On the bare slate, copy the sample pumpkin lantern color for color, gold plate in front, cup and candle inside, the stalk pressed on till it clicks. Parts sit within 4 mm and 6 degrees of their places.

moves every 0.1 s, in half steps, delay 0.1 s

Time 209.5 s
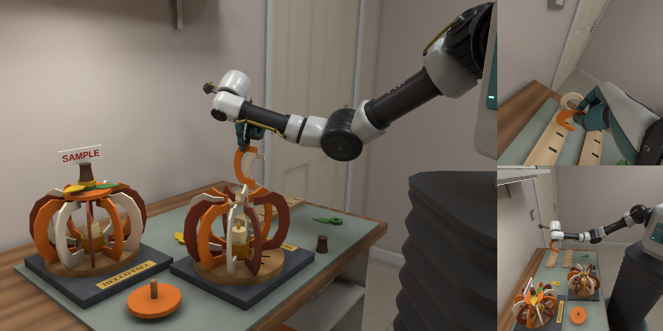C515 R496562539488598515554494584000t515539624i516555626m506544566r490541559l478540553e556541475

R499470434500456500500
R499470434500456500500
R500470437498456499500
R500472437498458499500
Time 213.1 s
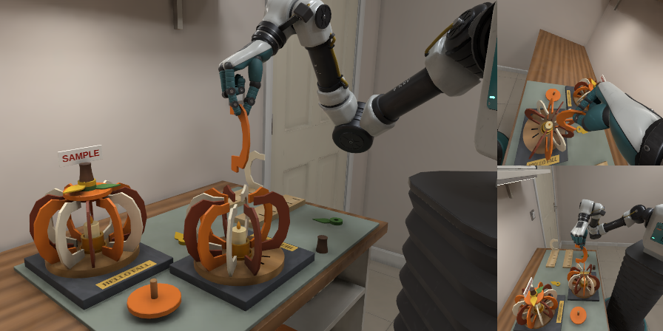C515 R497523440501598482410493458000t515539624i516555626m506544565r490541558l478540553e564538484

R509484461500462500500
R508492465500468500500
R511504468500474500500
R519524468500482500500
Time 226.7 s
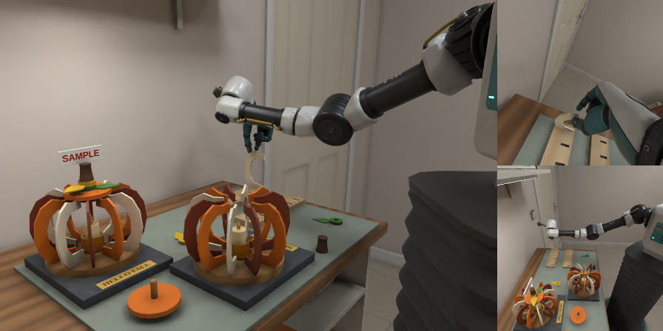C515 R504568556492598517571494570006t515532624i516562626m507544574r490541565l479539559e552533478

R503512497
hold
hold
hold
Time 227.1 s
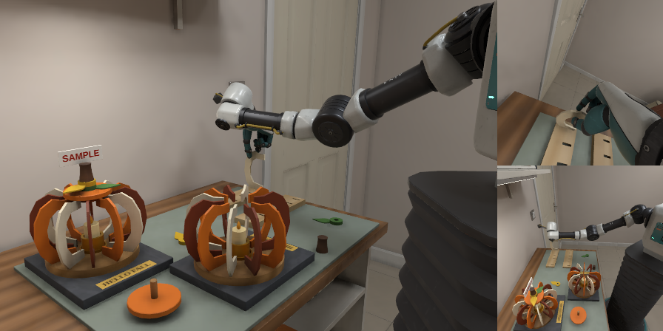C515 R504572556492598517571494570006t515532624i516562626m507544574r490541565l479539559e552534478

Rt500505500i501494500
hold
Rt500505500i501493500
Rt500505500i500493500
Rt500505500
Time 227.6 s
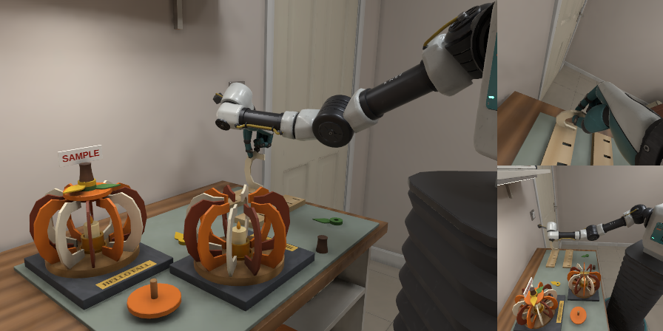C515 R504572556492598517571494570000t515536625i516556626m507544574r490541565l479539559e552534478

Rt500501499i500497499
Rt500505498i501494498m500500499l500501499
Rt501507497i502492497m500500497r500500497l500500498
R503492497i501493498l501500497
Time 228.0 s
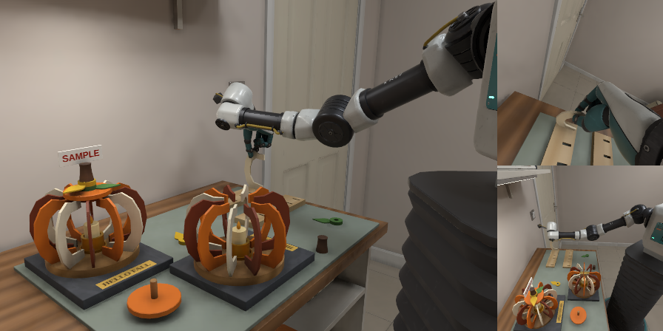C515 R504572556492598517571494570000t515537625i516554626m507544574r490541565l479539559e552534478

R503486497m500500497r500500497l501500497
R503476497m500500497r500500497
R503466497m500500497l500500498
R504458495
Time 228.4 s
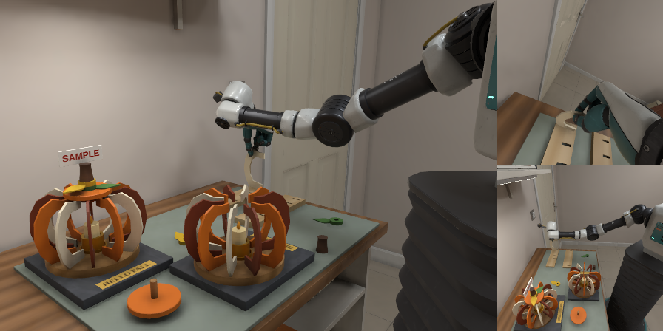C515 R504570556492598517571494570000t515538624i516553626m507544570r490541562l479539556e552533478

R504452495m500500497r500501498l500501498
R503454497
R503464499
R503476499m500501499r500501498l500501499
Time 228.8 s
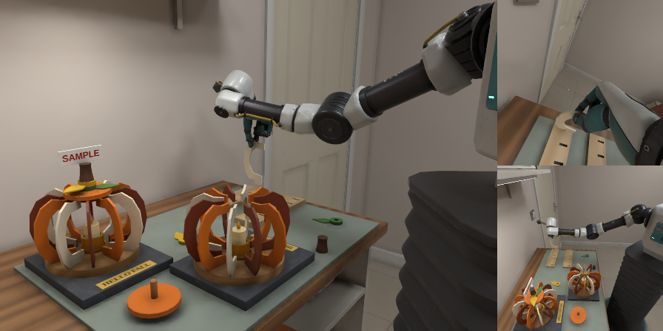C515 R504562556492598517571494570000t515538624i516553626m507544567r490541560l479540554e552532479

hold
hold
hold
hold
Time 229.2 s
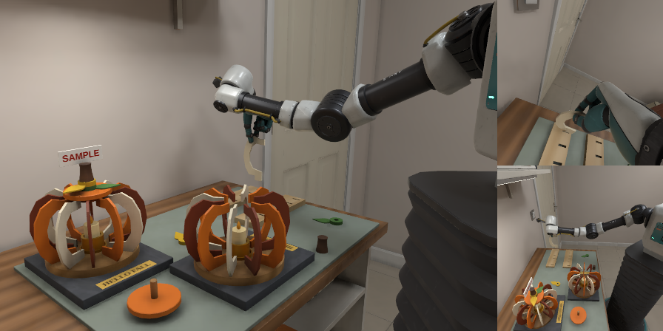C515 R503560556492598517571494570000t515538624i516553626m507545566r490542558l478541553e551531479

B498499502
B493496505
B487493508
B481491511
B475488515
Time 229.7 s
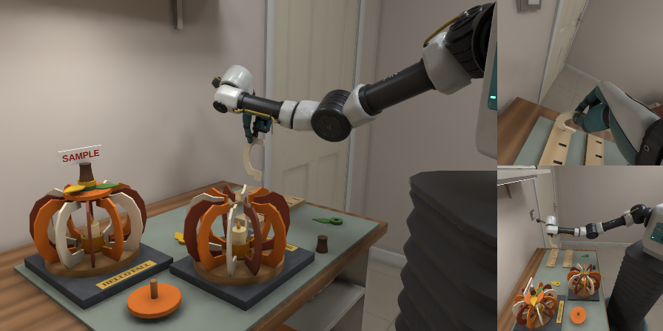C515 R503560556492598517570493571000t515538624i516553626m507545566r490542558l478541553e553531480

B470485518
B466483521
B463482523
B460480525
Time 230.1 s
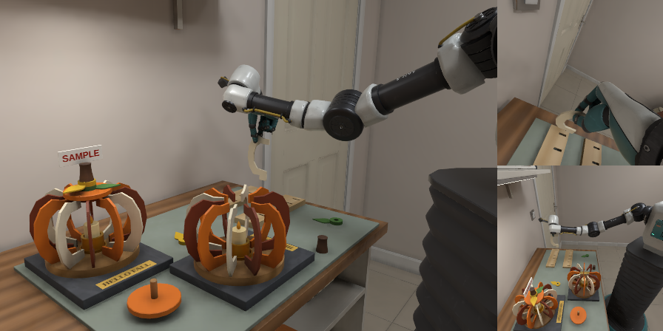C515 R507560557491598517567494574000t515538624i516553626m507545566r490542558l478541553e560531484

B457478527
R503496497 B455476528
B453475529
B452475529
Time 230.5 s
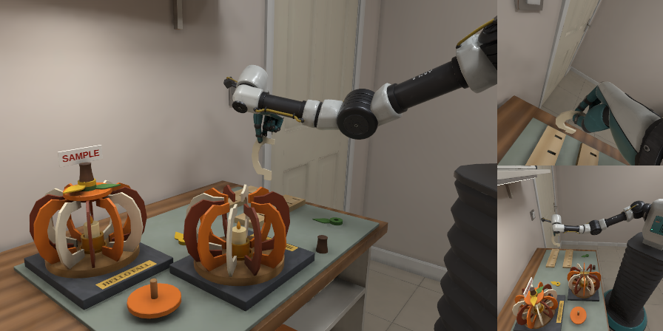C515 R511560558490598516561494579000t515538624i516553626m507545566r490542558l478541553e569531489

B452476530
B453476530
B455477529
B457478527
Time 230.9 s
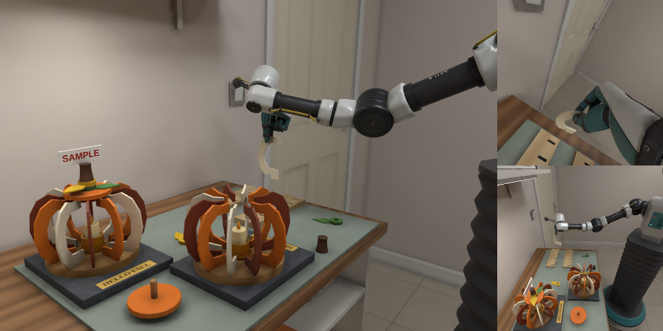C515 R516560560488598515553494584000t515538624i516553626m507545566r490542558l478541553e580531496

B459479525
B462480523
B466482521
B471485518
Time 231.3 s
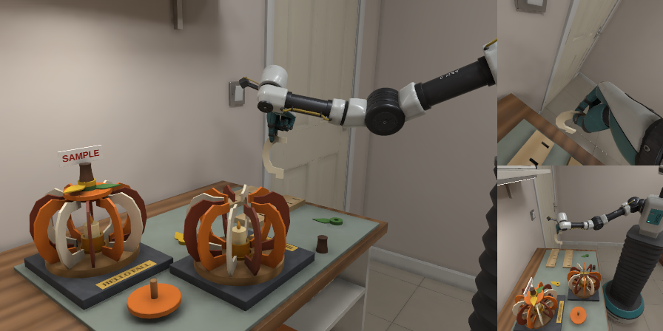C515 R520560562487598514547494588000t515538624i516553626m507545566r490542558l478541553e588531503

B475488516
B480491512
B486493509
B492496506
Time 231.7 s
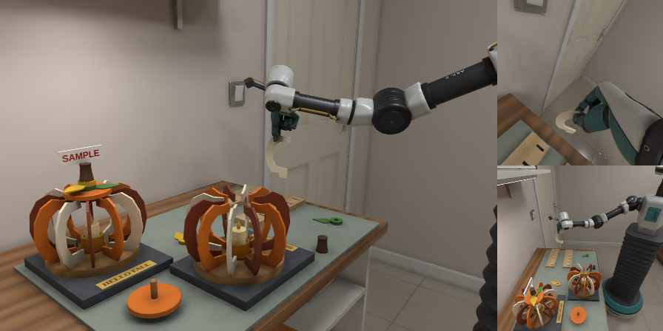C515 R523560564486598513543494590000t515538624i516553626m507545566r490542558l478541553e594531507

hold
hold
hold
hold
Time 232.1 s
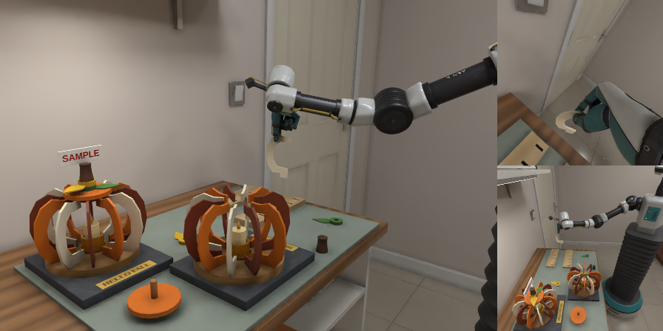C515 R523560563486598513542494591000t515538624i516553626m507545566r490542558l478541553e594531508

hold
R506496496500498500500
R501496490500494500500
R499496478500488500500
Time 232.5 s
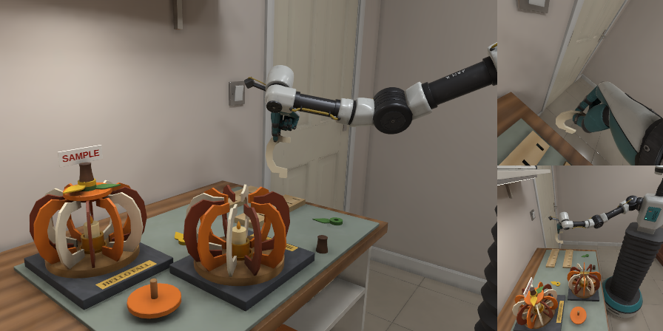C515 R523560563486598513542494591000t515538624i516553626m507545566r490542558l478541553e594531508

R496494469500482500500
R495494458500476500500
R492494449500470500500
R491496440500464500500
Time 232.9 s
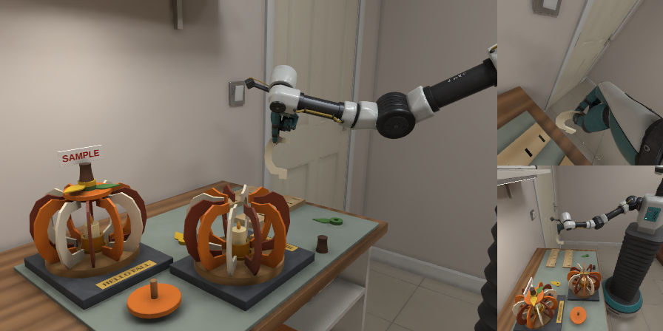C515 R521560558485598512532494595000t515538624i516553626m507545566r490542558l478541553e597535509

R491496432500460500500t500506498i501492497
R493494428500458500500
R494494429500458500500
R496494429500456500500
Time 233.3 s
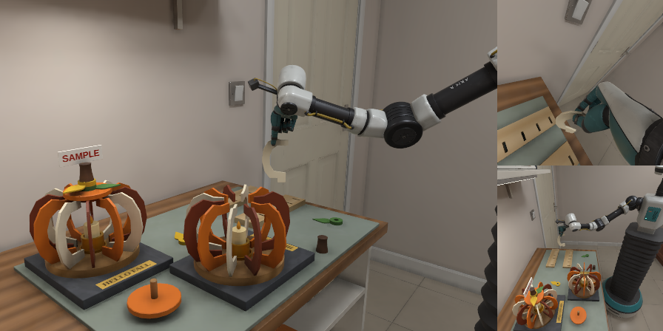C515 R519560545483598508507493600000t515537624i516553626m507545566r490542558l478541553e602541508

R499494428498456499500
R501494427497456501500
R501494427499456502500
R503494427500456500500
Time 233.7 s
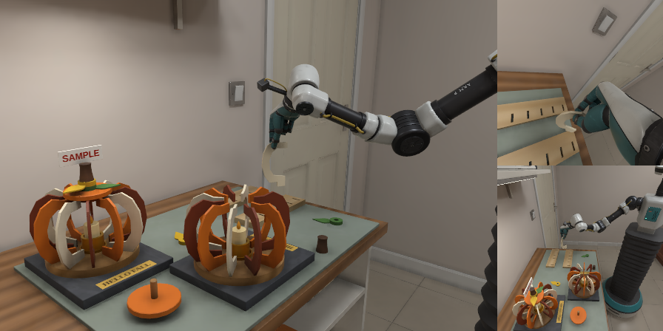C515 R518559531482598502478494597000t515537624i516553626m507545566r490542558l478541553e607546508

R506494426500456500500
R506494426498456499500
R508494427500456500500
R509492429500458500500
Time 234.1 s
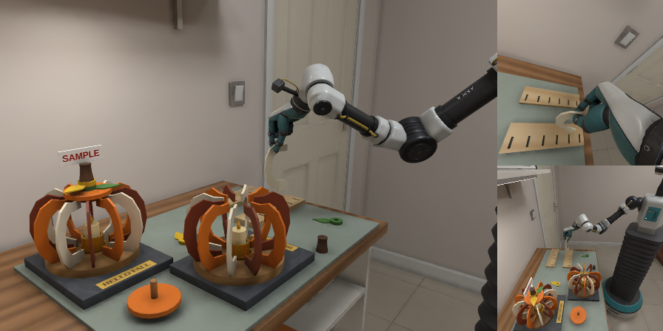C515 R518559517482598497450493586000t515537624i516553626m507545566r490542558l478541553e611551507

R512494428500458500500
R512494428498456499500
R512494426498456499500
R512494428500456500500
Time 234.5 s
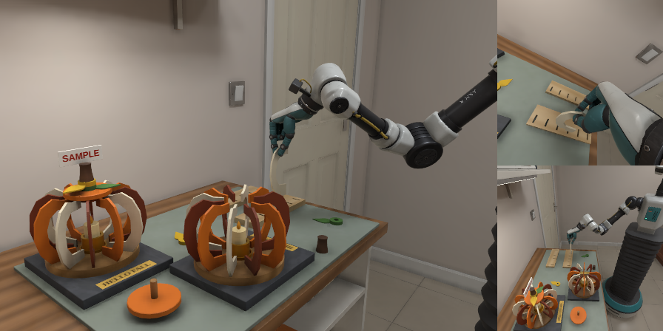C515 R520558504484598492428493569000t515537624i516553626m507545566r490542558l478541553e614554505

R514496427500456500500
R513496429500456500500
R515496429498456499500
R518496428498456499500
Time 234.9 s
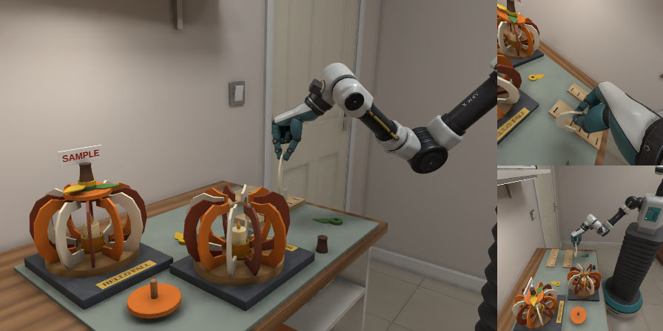C515 R522558490487598488411493545000t515537624i516553626m507545566r490542558l478541553e615557502

R518496428497456501500
R518496428499456502500
R519498430500456500500
R519496430500456500500
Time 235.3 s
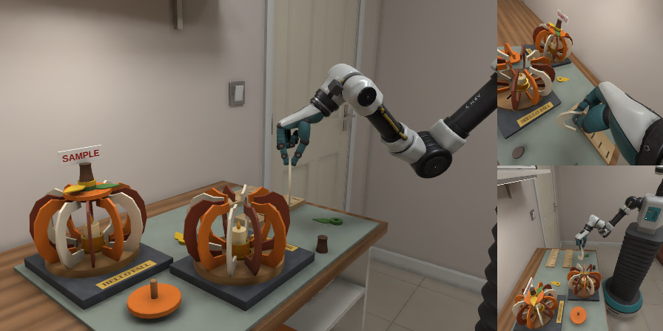C515 R525558476491598484402493517000t515537624i516553626m507545566r490542558l478541553e616559499

R521498431500456500500
R521498431498456499500
R520498433498456499500
R520498433498456499500
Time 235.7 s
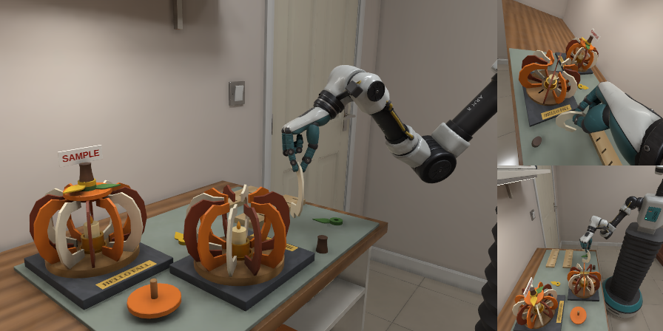C515 R529558463496598482401494488000t515537624i516553626m507545566r490542558l478541553e616560493

R522498436500456500500t501507498i501494498
R522500434500456500500
R522498436500458500500
R519498437498458499500
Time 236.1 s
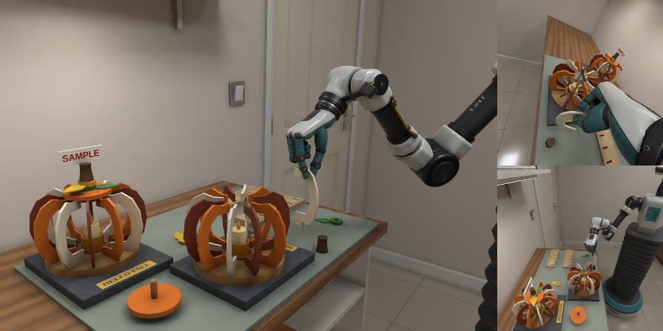C515 R532558450501598482409494460000t515537624i516553626m507545566r490542558l478541553e614561487

R516498440499456497500
R506496443499456497500
R499496445500456500500
R489494452500456500500
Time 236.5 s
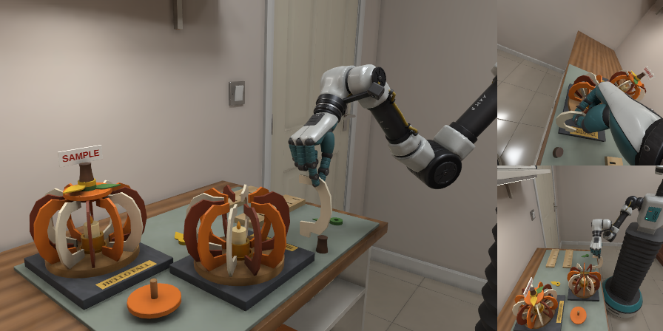C515 R535559439508598482424494435000t515537624i516553626m507545566r490542558l478541553e611559479

R479496457500458500500
R465496467498458499500
R454500474499458502500
R446502486499462502500
